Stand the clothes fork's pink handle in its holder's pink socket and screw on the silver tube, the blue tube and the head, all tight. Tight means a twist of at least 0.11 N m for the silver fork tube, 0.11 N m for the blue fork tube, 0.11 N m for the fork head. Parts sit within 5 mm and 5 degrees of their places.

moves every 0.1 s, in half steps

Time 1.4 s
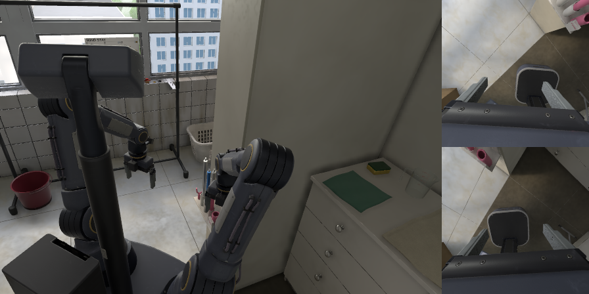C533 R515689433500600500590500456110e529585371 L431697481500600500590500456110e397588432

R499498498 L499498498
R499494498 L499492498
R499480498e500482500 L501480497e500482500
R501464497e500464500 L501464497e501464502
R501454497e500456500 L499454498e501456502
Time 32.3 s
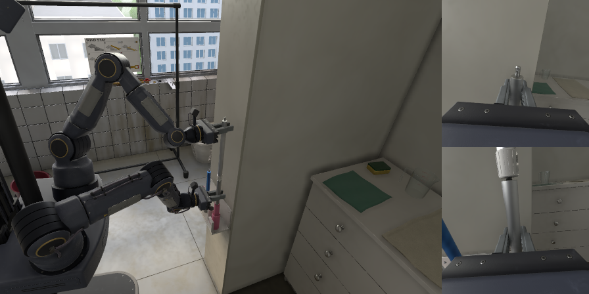C533 R519723499592508539539500408019e456652435 L519634499588499547547500412019e414580490

R491500512500444500500 L504498482501566502500
R492500509500446500500 L501498481501564502500e461506582
R491498508500450500500 L499496482500560500500e468516582
R491498508501454502500 L498496485500554500500
R490498506501456502500 L497496483502552499500
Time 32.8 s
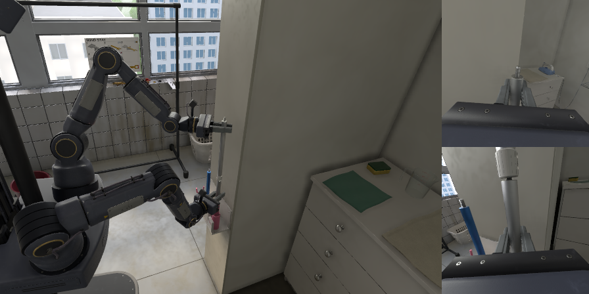C533 R517723502562509578578500437019e463647427 L520634495600500492492499400019e404582509

R490498503500456500500 L496496484502552499500
R490498503500456500500 L495494487502552499500e503526542
R489498504502456499500 L493494488502552499500e517524522
R488498502503450501500 L491494484502560499500e533532518
R485498502503446501500 L490496483500566500500e548542519
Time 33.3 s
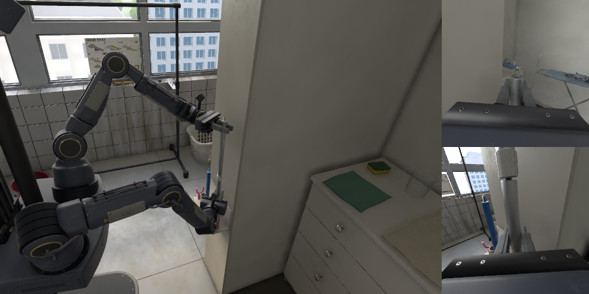C533 R514723503519509598598500481019e466651421 L518634491579499439439500421019e406589519

R487500501502452499500 L489498488500556500500e548542516
R488498500502464499500 L490498490502542499500
R492498498502482499500 L492496493502522499500
R496498498502494499500
hold
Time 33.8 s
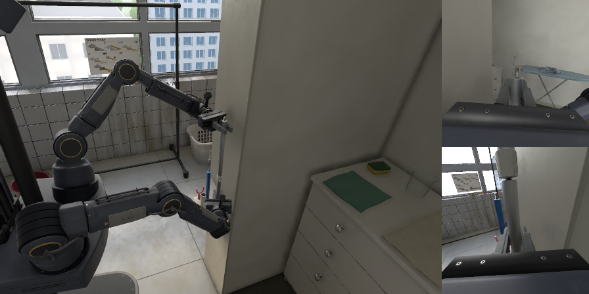C533 R512723503497509600600500503019e467659420 L517635489561500421421500439019e414595522

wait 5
R499498498500500500500 L498494497
hold
hold
hold
R499498498500502500513 L499496498500498500513
R499498498502506499500 L499496498500494500500
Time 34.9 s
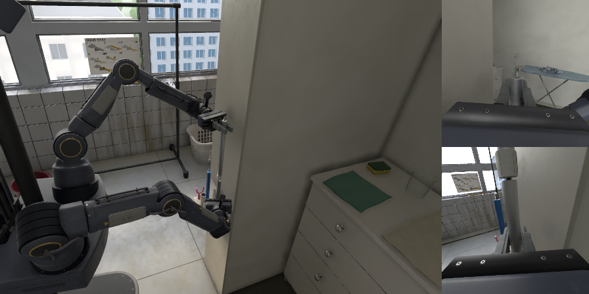C533 R512723503497509600600500503019e467659420 L517634490562500421421500438019e413595521

R502498499502516499500 L502496499500484500500
R506498499502526499500 L504498502502470499500
R509496500502542499500 L507498508500450500500
R512494498502554499500 L509498511500438500500
R510496494500552500500 L504500511501440502500
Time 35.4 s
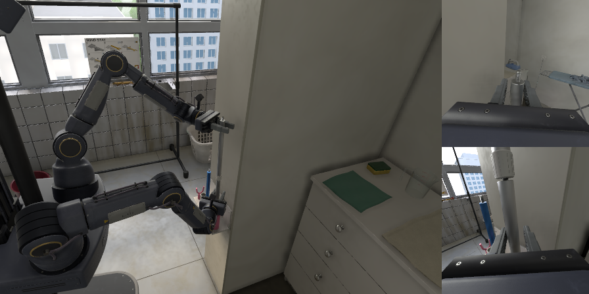C533 R514723503533508594594500467032e467651420 L519633492588499453453500412032e405588519

R509498495498544501500 L503502510501446502500
R509498495500542500500 L502502508500450500500
R508498491500542500500 L502502508500450500500
R507498492500544500500 L502498512500450500500e517478440
R507498492500544500500 L499496514500448500500
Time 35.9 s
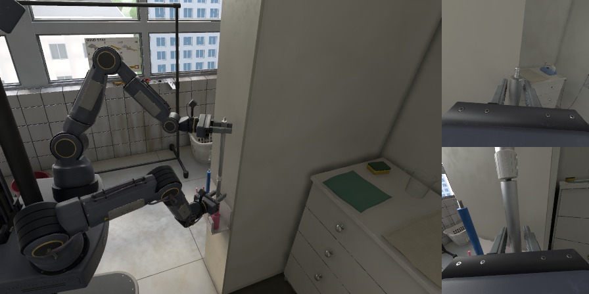C533 R517723501568509573573500432032e464648425 L520634495600500499499500400032e404581508

R506500490500548500500 L496496514500442500500
R508498486502550499500 L497498515500440500500
R508496486502556499500 L495498516500434500500
R506496485500558500500 L493496516502430499500
R503498485500560500500 L489496513502428499500
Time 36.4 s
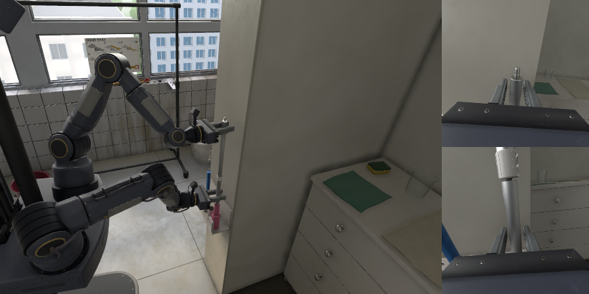C533 R519723498593509536536500407032e457653434 L519634499587500550550500413032e414580489

R502498483500560500482 L486498512500430500481
R501498486500550500500 L486498508499442498500
R499498489500536500500 L489498504499456498500
R498498492502518499500 L494498501502476499500
R496498498502502499500 L497498499502496499500
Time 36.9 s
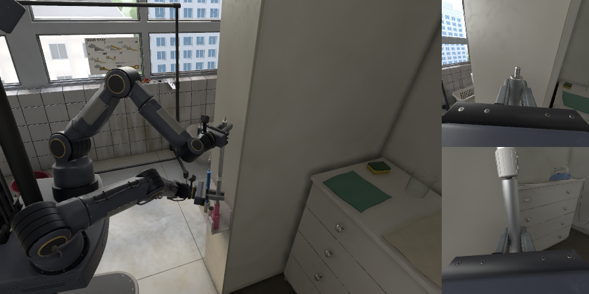C533 R519723495600509498498500400019e449664441 L516634501555500583583500445019e425587477

R499496503500486500500 L501496497500516500500
R499496507499472498500 L506496494499532498500
R499496510501458497492 L508496491501548497500
R497496511502446499500 L510498485502564499490
R495498512500440500500 L508498482500570500500
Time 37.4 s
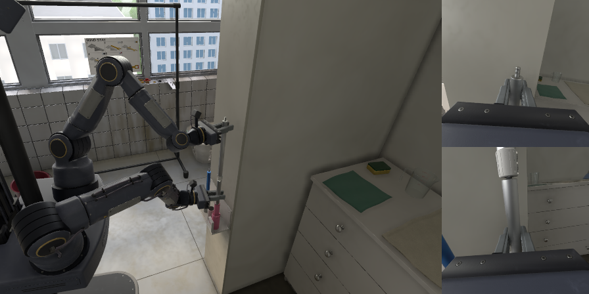C533 R519723498594508533533500406019e455655436 L519634499585499553553499415019e416581485

R492498514500440500500 L506498483501570502500
R491498512501442502500 L504498482501568502500
R492498509501448502500 L501500481501564502500e465506580
R491498508500450500500 L499500482501560502500e472514580
R491498508500454500500 L497498486500554500500
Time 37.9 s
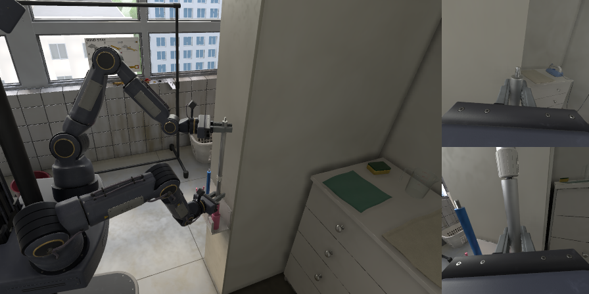C533 R517723501565509575575500434019e462648427 L520634495600500496496499400019e405580505

R492496507500456500500 L496498484502552499500
R491496505500456500500 L496496484502552499500
R489496504500458500500 L495496487502550499500e504526539
R489496504502456499500 L494496485502552499500e519524521
R488496502503450501500 L492498482502560499500e536532519
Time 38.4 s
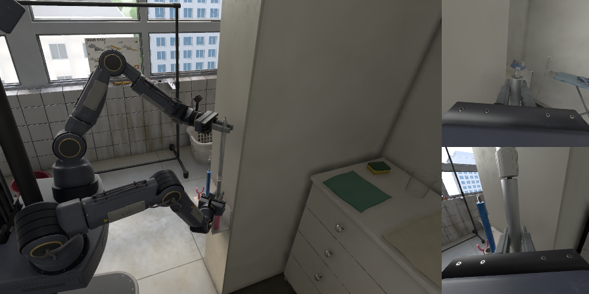C533 R514723503529509595596500471019e466649421 L519634491586499449449500414019e404586517

R485496502503446501500 L490498483502564499500
R485498502502452499500 L489500488501556502500
R488498500502466499500 L488502491501540502500
R492498498502482499500 L492500493502522499500
L495498496
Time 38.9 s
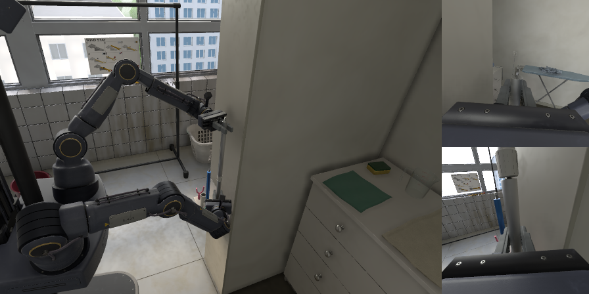C533 R512724503497509600600500503019e467660419 L517634489561500421421500439019e414595521

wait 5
L498500497
hold
hold
R499496498500502500513 L499500498500498500513
R499496498500504500500 L500500500500494500500
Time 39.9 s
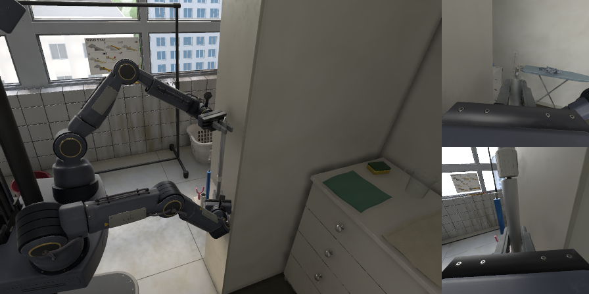C533 R512723503498509600600500502021e467659419 L517634490562500422422500438019e414595521

R502496499502514499500 L503498501502482499500
R505498497500526500500 L504498502502470499500
R510498497500542500500 L507496505499452498500
R511498496500552500500 L509496511499438498500
R509500495500552500500e495472507 L504498511501438502500
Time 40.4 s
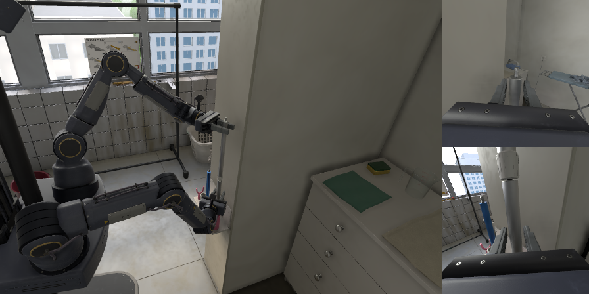C533 R514723503532508594595500468032e467651419 L519634492588499453453500412032e406588518

R509498492500546500500e489482518 L501500511501446502500
R509498492500544500500e487488521 L502500508500450500500
R509498492500542500500e488494519 L503500510500450500500
R507500492500544500500 L501500511501448502500e514478439
R508498491500546500500 L498496513500448500500e522480433
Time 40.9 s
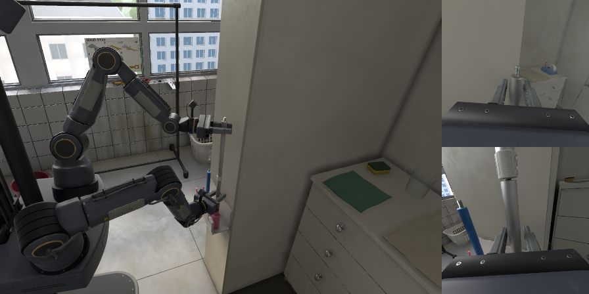C533 R517723501568509573573500432032e464648425 L520635495600500499499500400032e404581507

R507498489500546500500 L496494514499444498500
R507500487500550500500 L497496515500438500500
R507498487502556499500 L494498515500434500500
R506496485502560499500 L493496516502430499500
R505498484500562500500 L490496515502426499500
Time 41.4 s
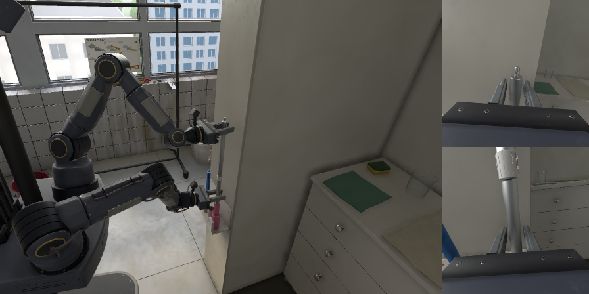C533 R519723498593508536536500407032e457653434 L519635499587500550550500413032e414580488

R504498482500558500482 L486496512499430498481
R498498485500550500500 L486498508499440498500
R499498489500536500500 L489496504502456499500
R499498494
L499496498499498498500
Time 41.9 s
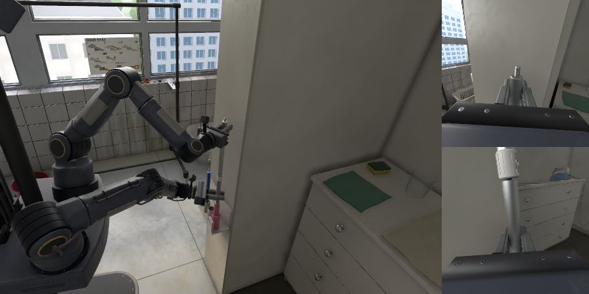C533 R520723496600509498498500400019e449664441 L517635501556500583583501444019e425587476

R498498501499488498500 L501496497499514498500
R498498505499472498492 L504496495502530499500
R497498511502456499500 L508496491502550499490
R496498514500446500500 L510496485500564500500
R493498513500442500500e537458460 L509496483500570500500
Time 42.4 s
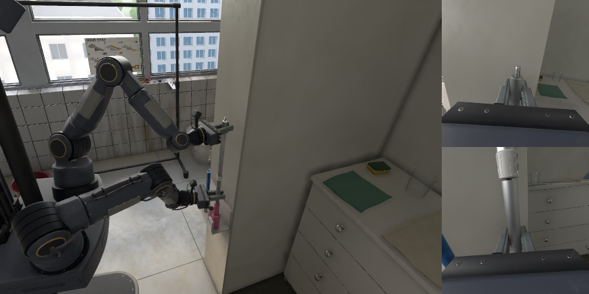C533 R519723498594508533533500406019e455655436 L519634499584500554554500416019e417581484

R493498511500440500500 L505498481500570500500
R493500511501442502500 L503498480500568500500
R490498510501446502500 L503498480501566502500e465504584
R491498508500450500500 L501498481501562502500e471514583
R491498508500454500500 L496498484502556499500
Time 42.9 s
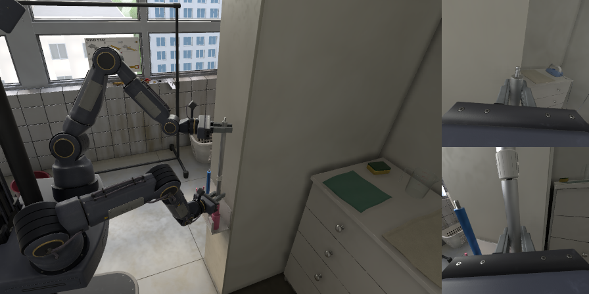C533 R517723501569509572572500431019e463648426 L520635495600500501501499400019e405580505

R490498506502454499500 L496496484502554499500
R490496506502454499500 L496496484502552499500
R489496504502454499500 L495496487502552499500e508526539
R489496504502452499500 L494496485502556499500e523526524
R488496502502448499500 L491496484502564499500e539536520
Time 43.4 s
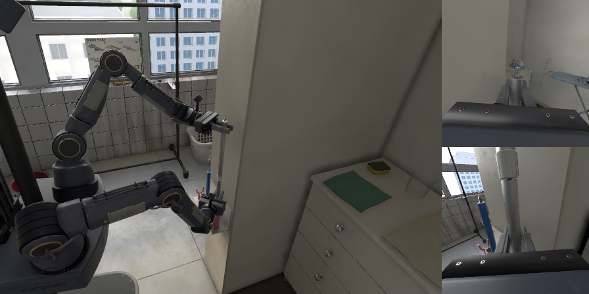C533 R514723503527509596596500473019e467650420 L519634491585499447447500415019e405586517

R485498502502446499500 L488498484502566499500
R487500498502454499500 L489500488501554502500
R487498498500468500500 L490498490501538502500
R492498498500486500500 L493498495502518499500
hold
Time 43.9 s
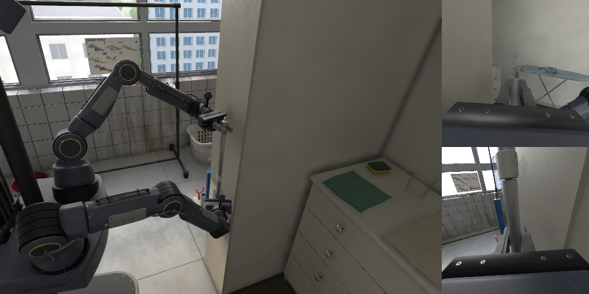C533 R512723503497509600600500503019e467659419 L517635489561500421421500439019e414595520

hold
hold
R499496498502502499513 L501498497500498500513
R501496497502504499500 L501498497500494500500
R503496498502514499500 L502498499502482499500
R506496499502526499500 L504496502502468499500
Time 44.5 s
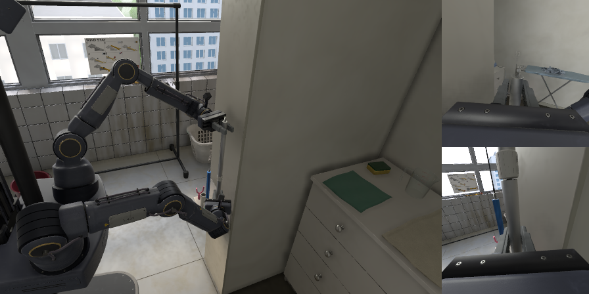C533 R512723503503509600600500497026e468657419 L517635490566500425425500434031e413593520

R508496498502542499500 L506494506499452498500
R511496496500554500500 L509496511499438498500
R510498494500552500500e494472510 L506500510500440500500
R509498492500546500500 L503502510501446502500
R509500492500542500500 L503500510501448502500
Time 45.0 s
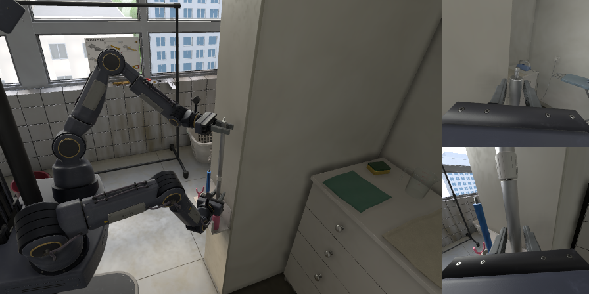C533 R515723502541508591591500459032e467649420 L519634492592499462462500408032e404585515

R508498493500542500500 L501498511501450502500
R507498492500544500500 L500498512500450500500e515478441
R508498491500546500500 L498498513499446498500
R507498489500548500500 L498496513500442500500
R507498489500550500500 L497496515500440500500
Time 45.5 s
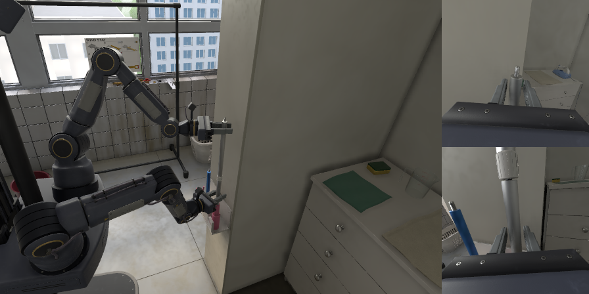C533 R518723500577509563563500423032e463649427 L520635496599500515515500401032e407579500

R508498486502554499500 L495496516499434498500
R507498484502558499500 L492496518501430497500
R505498484500560500500 L490496515502428499500
R500498484500560500482 L486496512500428500481
R500498484500550500500 L486498508500440500500
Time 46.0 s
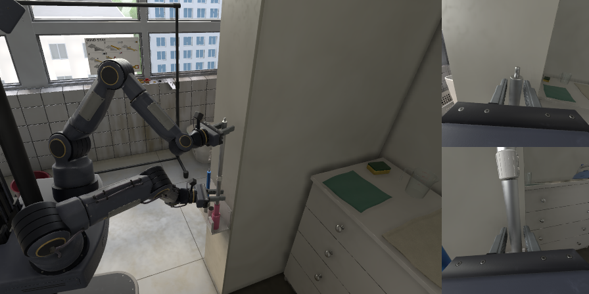C533 R519723497599509514515500401032e453659437 L518635501571500571571500429032e420583480

R499498487500536500500 L489498504502456499500
R499496494502520499500
R499496498502502499500 L497496499499498498500
R498496504500486500500 L501496497499516498500
R498496505500474500500 L506496494502530499500
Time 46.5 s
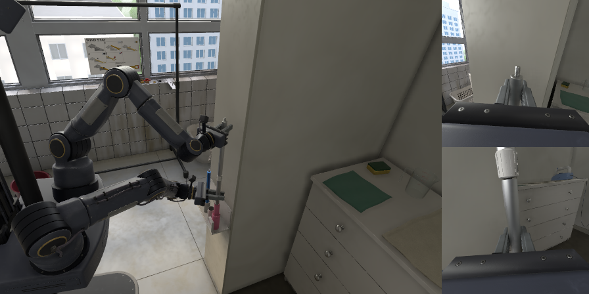C533 R519723496600509502502500400019e450663440 L517635501560500580580500440019e424586476

R499496510501458497492 L508496491502548499500
R498496513502446499500 L509498488500562500490
R493498513500442500500 L507498484500570500500
R493498511500440500500 L505500481500572500500
R493498511500442500500 L503500480500568500500
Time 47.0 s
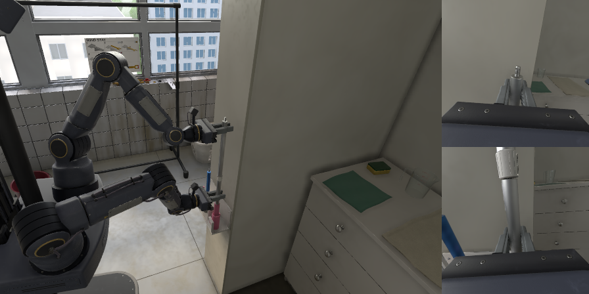C533 R519723499587508549549499413019e459651431 L519634498594499535535499406019e411579492

R492498509501446502500 L503500480501562502500e467504580
R491498508500450500500 L501498481501560502500e472512580
R491496508500452500500 L497498483501558502500
R491496508500456500500 L496498484502554499500
R490496506500456500500 L494498485502552499500
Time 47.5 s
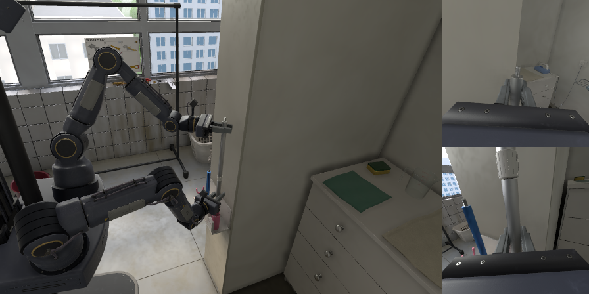C533 R516723502559509581581500441019e465648423 L520635494599500486486500401019e404582511

R489496504502456499500 L495496487502552499500e507524537
R488496502502452499500 L494496485502556499500e524526523
R486496503502446499500 L491498484502564499500e541536520
R485498502502446499500 L488500484500564500500
R486498499500456500500 L489500488501554502500
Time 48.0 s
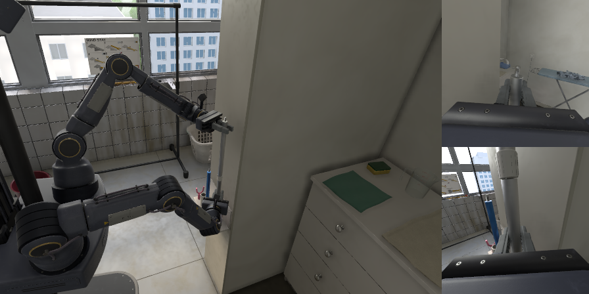C533 R514723503516509598599500484019e468655419 L518634491577499437437500423019e411591518

R490498499500470500500 L491500492503536501500
R494498497502484499500 L493500495502518499500
R496496498 L495498496
hold
hold
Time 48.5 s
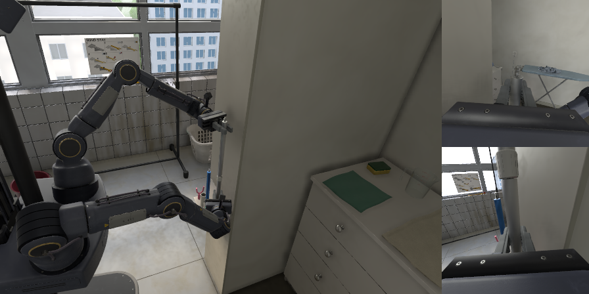C533 R512723503497509600600500503019e467660419 L517635489561500421421500439019e415595519

hold
R499496498500502500513 L499498498500498500513
R499496498500506500500 L499498498500494500500
R503496498502516499500 L502498499500482500500
R506496499502526499500 L505498502500468500500
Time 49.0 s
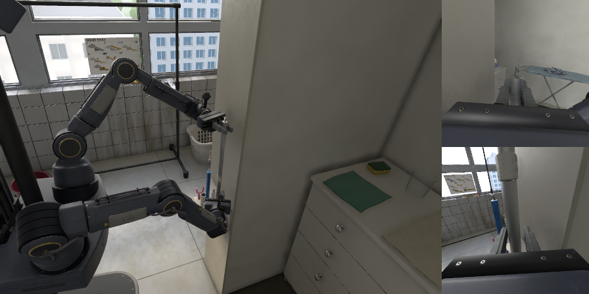C533 R513723503506508599600500494032e468657419 L518635490569500427427500431025e413593519

R507498496500540500500 L507494508501452497500
R510498494500552500500 L509494511501438497500
R510498494500552500500 L506498510500440500500
R510500494500548500500 L503502510499444503500
R509500492500544500500 L501500511499446503500
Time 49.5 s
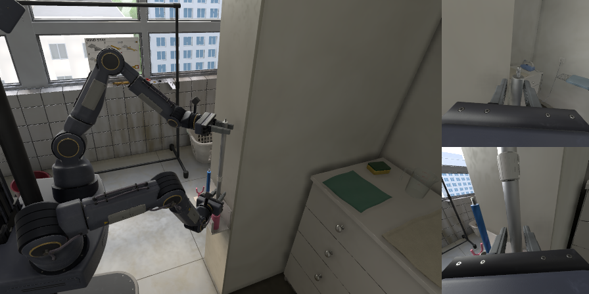C533 R516723502549508587587500451032e468649419 L520635493596499472472500404032e404584514

R508500491500546500500 L501500511501446502500
R508498491500544500500 L500498512500448500500e517480437
R507498492500546500500 L499496514499446498500e524484429
R507498489500548500500 L499496514502442499500
R507498487500550500500 L497496515502440499500
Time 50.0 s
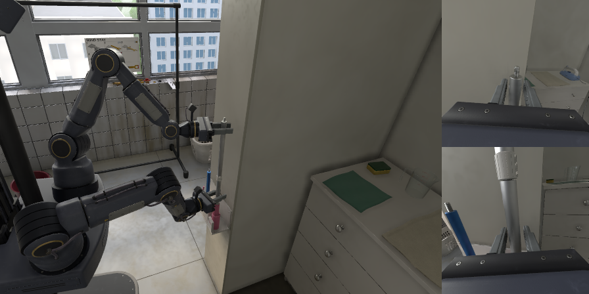C533 R518723500581509558558500419032e463650426 L520635497597500523523500403032e408579498

R507498487500556500500 L494494515501434497500
R506498485500560500500 L491496517499430498500
R505498484502560499500 L487496514500428500500
R502498483502558499480 L488496511502430499479
R498498485500548500500 L488496507502442499500
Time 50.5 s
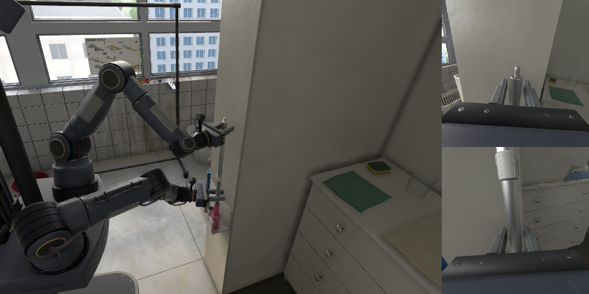C533 R520723496599509508508500400032e454661437 L517635501566500576576501434031e421584478

R499498489500534500500 L490496503499460498500
R497498495 L493496499
R497498499500498500500 L498496497502502499500
R499496503500484500500 L502496496502518499500
R499496507500470500500 L506496494499532498500
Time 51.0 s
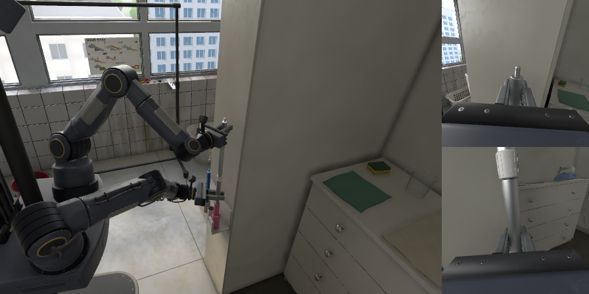C533 R519723496599509506506500400019e451664439 L517635501563500577577500437019e423586475

R499496510500456500500 L508496491499550498500
R496496514500446500490 L508496486502564499500
R493498513500442500500 L507498484500568500500
R493498511500442500500 L505500481501570502500
R493498511500446500500 L504500482501566502500
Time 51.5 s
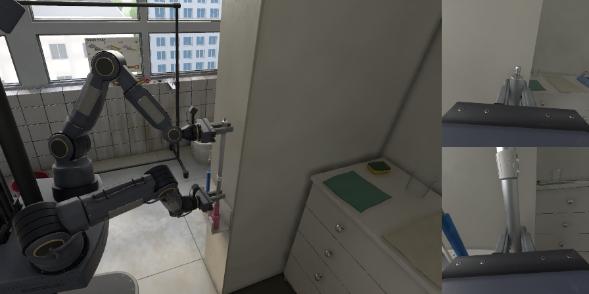C533 R518723500584508554554500416019e460651430 L520635497596499528528499404019e411579491

R492498509500448500500 L501500481501562502500e469506584
R491498508501450502500 L499498482500558500500
R491496508500452500500 L497498483502556499500
R490496506500454500500 L496498484502556499500
R491496505502456499500 L497498486502554499500
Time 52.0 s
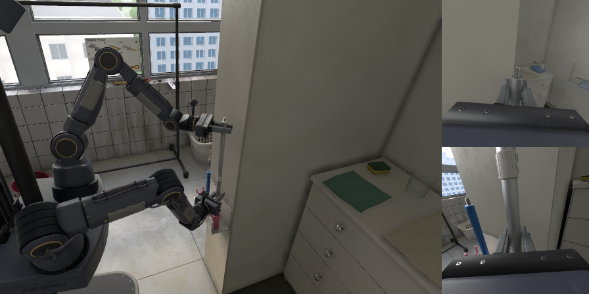C533 R516723502551509585586499449019e466648421 L519635493597499475475499403019e404582510

R490496506502456499500 L495498487502552499500e508526539
R489496504502450499500 L494496485502558499500e523530528
R485496502503444501500 L490496483502566499500e540540526
R484498500500450500500 L488500486501560502500
R487498501500458500500 L487500489501550502500
